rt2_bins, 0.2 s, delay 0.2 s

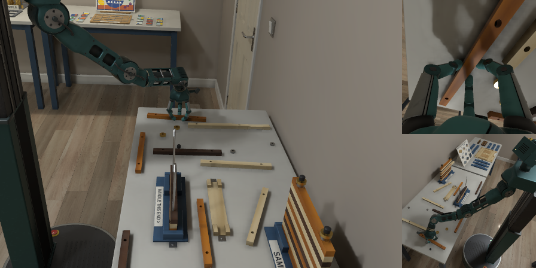R 534 321 18, 0 0 -100, -15 -99 0, 31, tips 0 -23 154, 21 12 153, -20 12 153. Base. Camera 391 -1295 864, 13 86 -50, 99 -12 6

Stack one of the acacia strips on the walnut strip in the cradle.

0 128 128 130 128 128 128 242 128 130 127 126 127 127 130 127 127 128 128 128
